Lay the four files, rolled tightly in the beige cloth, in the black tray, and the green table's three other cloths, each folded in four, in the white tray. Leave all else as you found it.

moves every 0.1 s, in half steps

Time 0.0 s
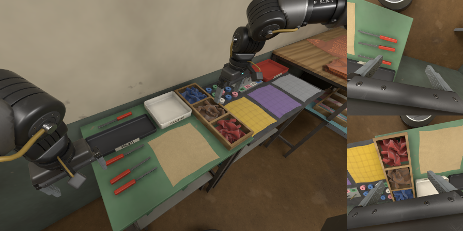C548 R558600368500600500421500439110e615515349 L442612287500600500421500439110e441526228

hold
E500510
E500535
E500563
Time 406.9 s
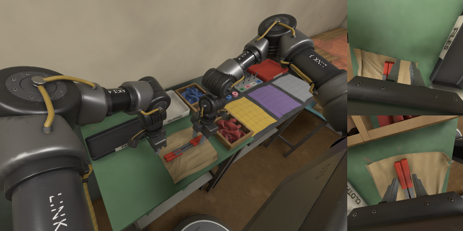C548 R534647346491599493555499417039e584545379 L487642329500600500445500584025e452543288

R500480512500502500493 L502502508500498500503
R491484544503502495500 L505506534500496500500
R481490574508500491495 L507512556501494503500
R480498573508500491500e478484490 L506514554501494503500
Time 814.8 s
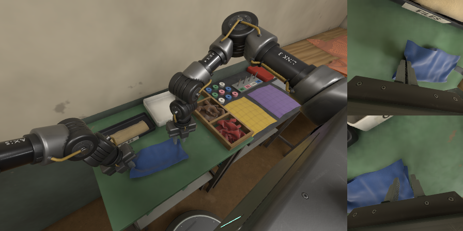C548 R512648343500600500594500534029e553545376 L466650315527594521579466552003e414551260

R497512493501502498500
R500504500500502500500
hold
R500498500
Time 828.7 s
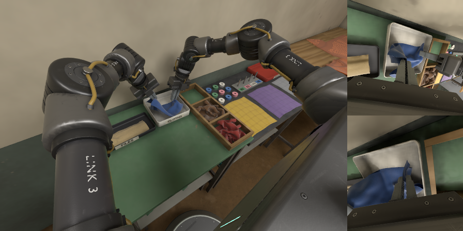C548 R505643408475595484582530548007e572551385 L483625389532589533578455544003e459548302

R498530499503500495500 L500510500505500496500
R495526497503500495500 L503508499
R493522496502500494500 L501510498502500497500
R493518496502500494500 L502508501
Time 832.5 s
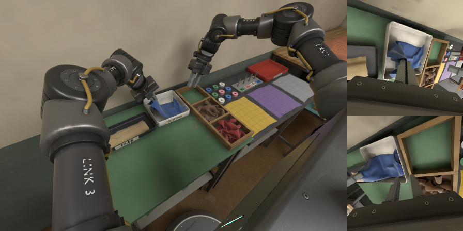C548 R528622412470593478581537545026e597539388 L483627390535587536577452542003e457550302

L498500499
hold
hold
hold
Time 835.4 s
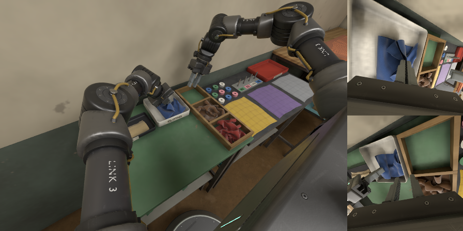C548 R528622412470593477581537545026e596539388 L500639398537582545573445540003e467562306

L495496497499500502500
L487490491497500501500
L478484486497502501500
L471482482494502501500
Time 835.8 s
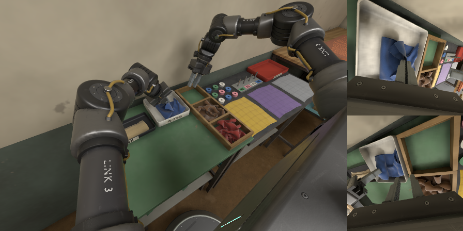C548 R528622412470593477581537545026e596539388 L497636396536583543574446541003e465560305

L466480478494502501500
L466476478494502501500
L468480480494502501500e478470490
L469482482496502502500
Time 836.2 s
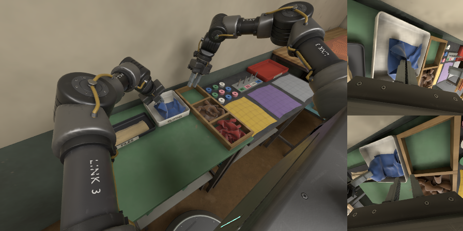C548 R528622412470593477581537545026e596539388 L490632392536585539575449542003e459555303

L467484481496502502500
L470482481494502501500
L469484482
L473488483497502501500
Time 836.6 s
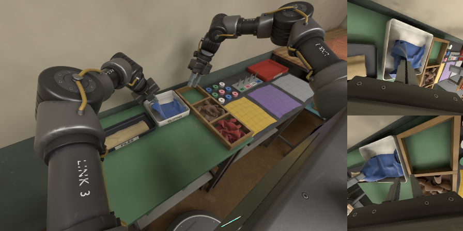C548 R528622412470593477581537545026e596539388 L484629388535586537576451543003e455551301

L478490486497502501500
L485492490497502501500
hold
L498498499
hold
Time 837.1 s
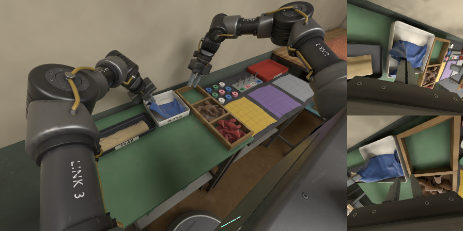C548 R528622412470593477581537545026e596539388 L481627387536587535577451542003e453549299

hold
L500500500
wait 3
L495498497
L490496494
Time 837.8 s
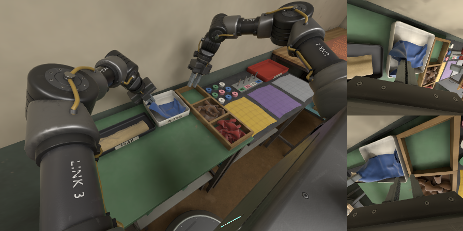C548 R528622412470593477581537545026e596539388 L480627386535587535577452542003e453549299

L483494489
L478494486
L476494485
L476494485
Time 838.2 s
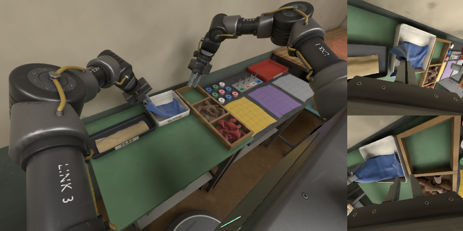C548 R528622412470593477581537545026e596539388 L476626384535587535576451542003e449547297

L481494488
L488496492
L493498496
hold
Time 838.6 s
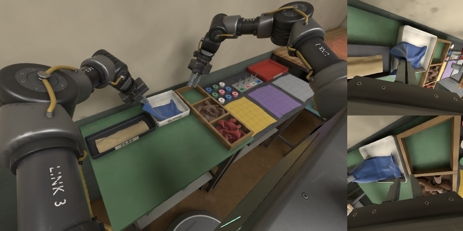C548 R528622412470593477581537545026e596539388 L473625382536587535577451542003e446547295

hold
L500500500502500501500
hold
hold
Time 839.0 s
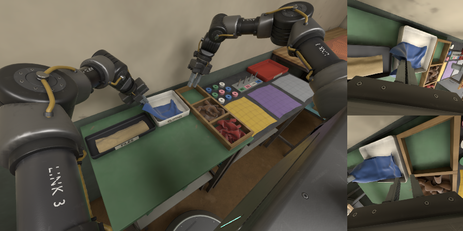C548 R528622412470593477581537545026e596539388 L473626382535587536577452542003e446547295

L508502503
L516504508
L526508514
L534510522
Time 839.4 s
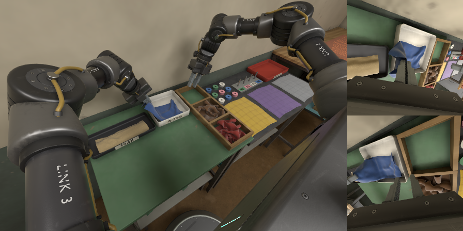C548 R528622412470593477581537545026e596539388 L477627385535587536577451542003e449548297

L540512523
L542514524503498499500
L540514523
L535514520
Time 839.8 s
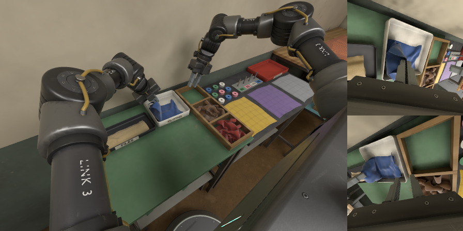C548 R528622412470593477581537545026e596539388 L486630390535586537576451542003e456551301

L531514518503498499500
L531516515504498500500
L531516515506498499500
L529516514506498499500
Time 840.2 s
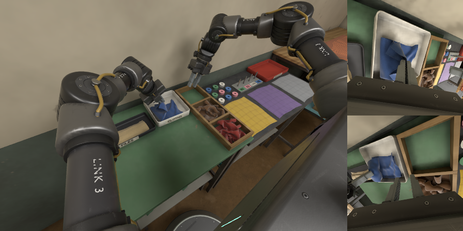C548 R528622412470593477581537545026e596539388 L492633393535585540575449542003e461555304

L527518513506498499500
L527518513506498499500
L526518512506498499500
L524518511504498498500
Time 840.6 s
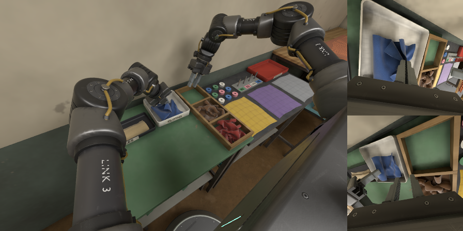C548 R528622412470593477581537545026e596539388 L498637396535583543574447541003e464559305

L524520511504498498500
L524520511504498498500
L524520511504498498500
L521518508504498498500
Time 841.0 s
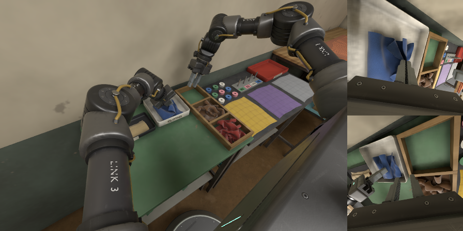C548 R528622412470593477581537545026e596539388 L503641398536581546573445540003e468564306

L516516505
L510510504501498498500
L505504503
hold
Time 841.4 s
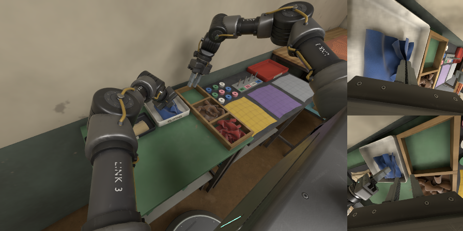C548 R528622412470593477581537545026e596539388 L505643399537581546572444541003e469566307

hold
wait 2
L504506500501500503500
L508512503501498506500
L513518506502496508500
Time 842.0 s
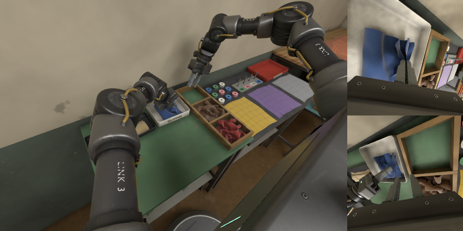C548 R528622412470593477581537545026e596539388 L506645399534581547573445541003e471567307

L515518507501496510500
L513512506502496508500
L510506504502498504506
L505502503503498502500
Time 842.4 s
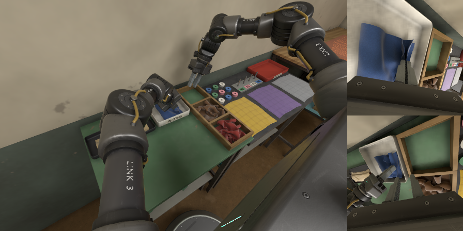C548 R528622412470593477581537545026e596539388 L509648400529582549575448542003e475568308

L505498503502500501509
L505496503502500501500
L503496502502500501505
L504496500503500499500
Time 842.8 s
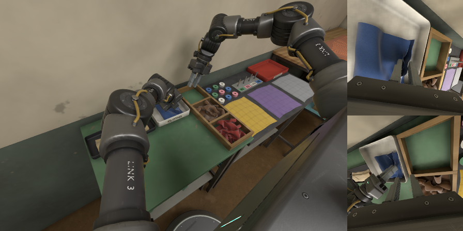C548 R528622412470593477581537545026e596539388 L510647401529582550575448542017e476568308

L502496501501500498504
L502496501
hold
hold
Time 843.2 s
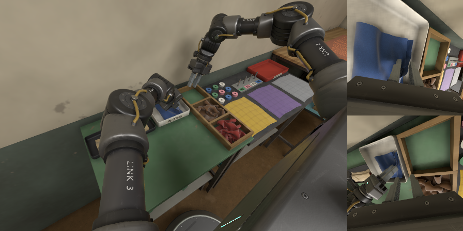C548 R528622412470593477581537545026e596539388 L510647401529581550574448541021e476568308

hold
hold
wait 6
L504494500503498499500
L508488503504498500500
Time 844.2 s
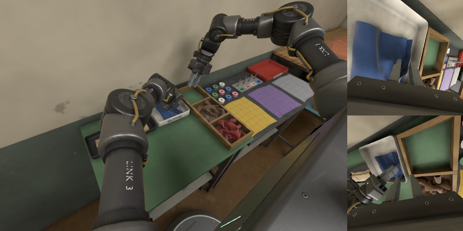C548 R528622412470593477581537545026e596539388 L511646401529581551574447541021e476568308

L510482504504498500500
L510476504503500499500
L504470500501500498500
L498464496498500499500
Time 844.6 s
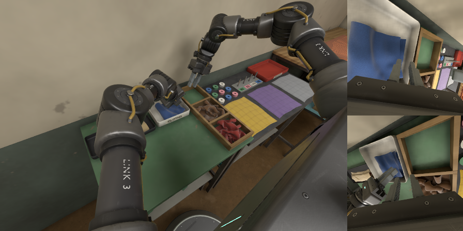C548 R528622412470593477581537545026e596539388 L512641402529580553574446541021e474565308

L492456495496500500500
L488452490494502498503
L480450480490502501500e484446495
L471450472488502504500
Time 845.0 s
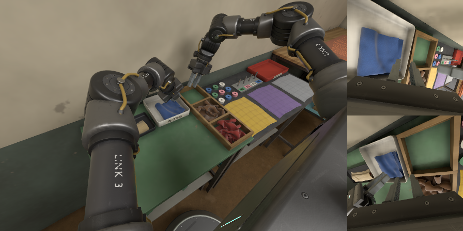C548 R528622412470593477581537545026e596539388 L509630399529583548574449543024e471556307

L458450461484502506500
L452452453480504509500
L454460457483504508500
L467474467488502507500
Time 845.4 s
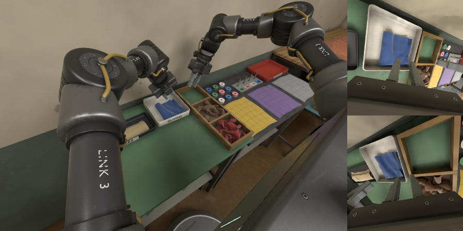C548 R528622412470593477581537545026e596539388 L499621390525589538578458547024e466544305

L483488482492500505503
L494496494
hold
hold
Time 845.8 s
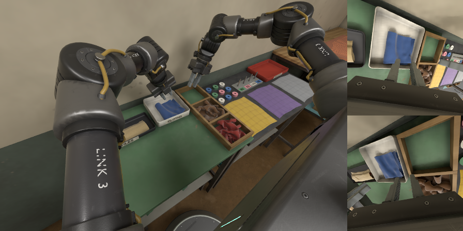C548 R528622412470593477581537545026e596539388 L498620389524590536578461548027e466542304

hold
hold
hold
hold
R508498495502502497500 L497496486497500501500
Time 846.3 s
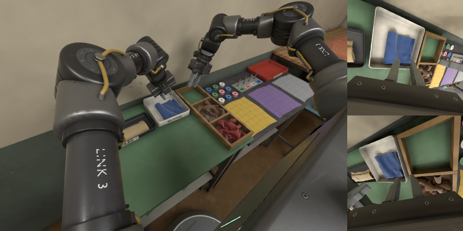C548 R528622412470593477581537545026e596539388 L498620389524590536578461548027e466542304

R518498490503504492500 L492492469493500503500
R529496481505506489500 L484486447490502505500
R539498473507510485500 L479482429486502507500
R544498471511512483500 L472480418485500509500
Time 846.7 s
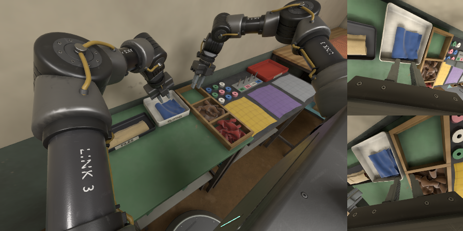C548 R534622408477596482586529542026e601536388 L495618379520593529580467550027e461536301

R546498472511512483500 L472482413485500509500
R542500475508512484500 L470490417486502507500
R535500479506510487500 L470496421487502506500
R529502481505510489500 L467498422488500504500e460474465
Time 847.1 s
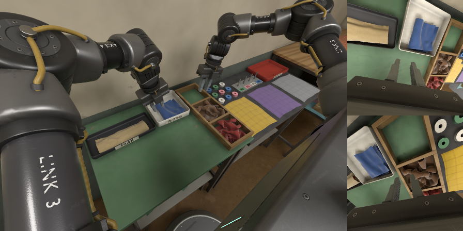C548 R543622403486599490592517536026e606534387 L489616362515597520582476552027e452529294

R529504481505512489500e512488496 L463498420491500504500e457474460
R529506481505514489500 L459500415491500504500
R529508481504514490500 L458500414491500504500
R528510482505514492500 L455500414491500504500
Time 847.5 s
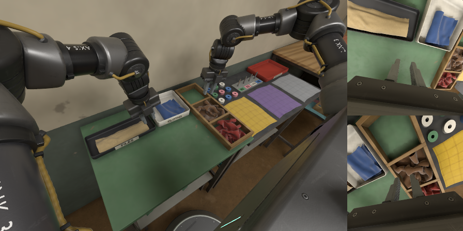C548 R549623399493600494596509527026e609533386 L480615344512598514582482554027e441525285

R527510484504514493500 L456500417491500504500
R524510485504514493500 L458500421491500504500
R521510485504512493500 L462500426
R518508487503510495500 L467500436494502501500e470486457
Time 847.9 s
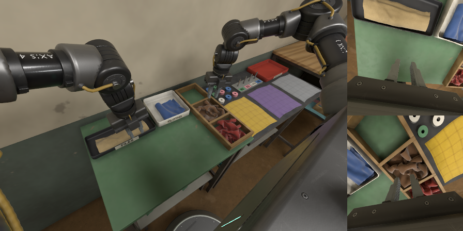C548 R554625396497600498598503518026e611533386 L471615328510599509583487555027e432522274

R514506490502510497500 L472500447494502501500
R512506493502508497500 L480500464496500502500
R508506495 L488500478
R504502498 L495500490497500501500
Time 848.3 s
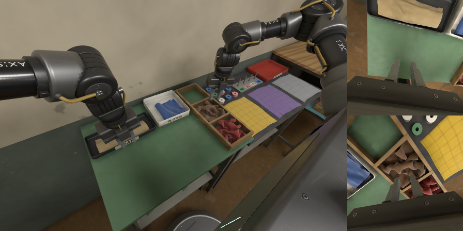C548 R556627394499600500599501513026e612534386 L467615320509599507583489555027e428521268

hold
hold
R500500500
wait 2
R501500503500504500500
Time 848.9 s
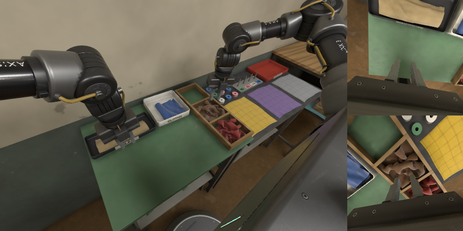C548 R556627394499600500599501513026e612534386 L466616319509599506583489554027e428521269

R501502506500510500500
R502504508500516500500
R504506512500522500500
R504508517501528498500
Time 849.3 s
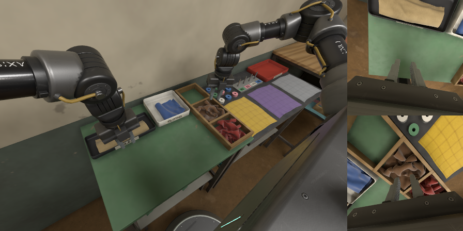C548 R557627396500600500600501502026e613535386 L466616319509599506583489555027e428521269

R504510519501532498500
R503512521500536500500
R505512522500538500500e499508502
R505514522500540500500e499508502
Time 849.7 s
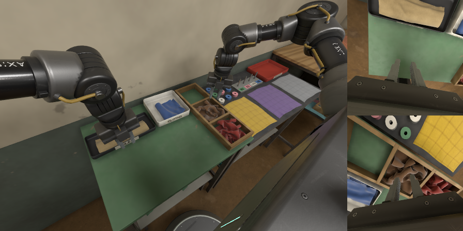C548 R558630400500600500597500476026e612537387 L466616319509599506583489554027e428521269

R505512522500540500500e496510502
R505514518500536500500
R504514517500534500500
R504516517500534500500
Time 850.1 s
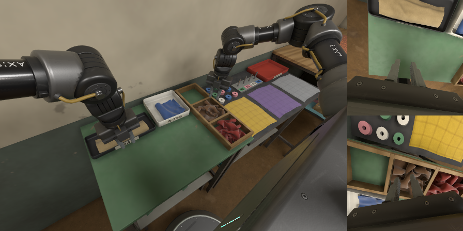C548 R559633405500600499587500451026e612540388 L467616319509599506583489554027e428521268

R503518514501536498500
R503522514501538498500
R503526514502538501500
R503524514502536501500
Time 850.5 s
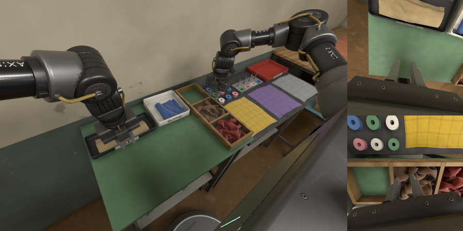C548 R559638408500600500570500429026e611544388 L466616319509599506583489554027e428521268

R502522511500532500500
R499516509500524500500
R500512504500516500500
hold
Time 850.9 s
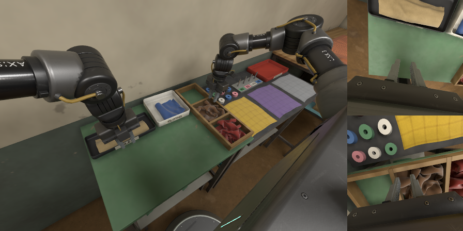C548 R560641410500600500556499417026e611547389 L467616319509599506583489555027e428521268

R500502500
hold
hold
R503506499
R503514499502502501500
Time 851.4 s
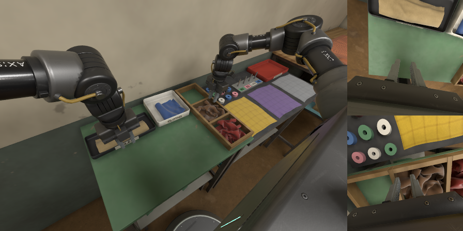C548 R560642410500600500555500417026e611547389 L466616319509599506583489554027e428521268

R504522500
R503526502e494508501
R502526501
R498522499
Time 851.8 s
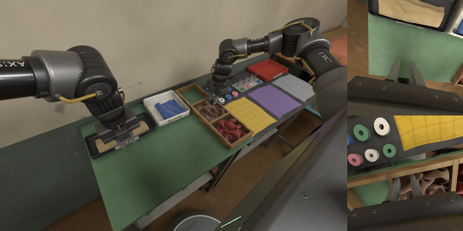C548 R560647410500600500554500416026e610549389 L467616319509599506583489554027e428521268

R498522499
R500520500
R502516501
R501510498
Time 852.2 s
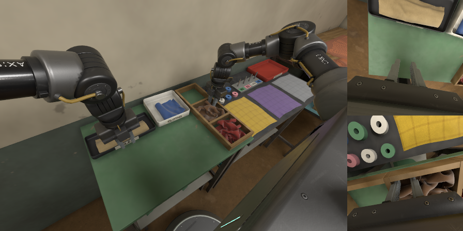C548 R560651410500600500554500416026e610552389 L467616319509599506583489554027e428521268

R500506500
hold
hold
hold
R501502498
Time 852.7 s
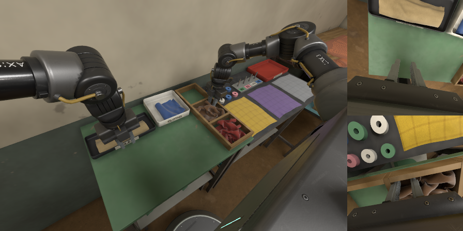C548 R560652410499600501554501416026e610552389 L467616319509599506583489554027e428521269

R502500497
R502498497
R503500495
R502502497
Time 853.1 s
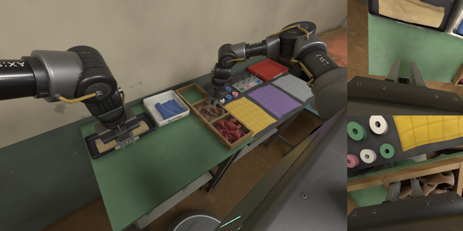C548 R561652409500600500554500416026e610552389 L467616319509599506583489554027e428521268

R501504498
hold
R500502500
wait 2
R499486502500498500497
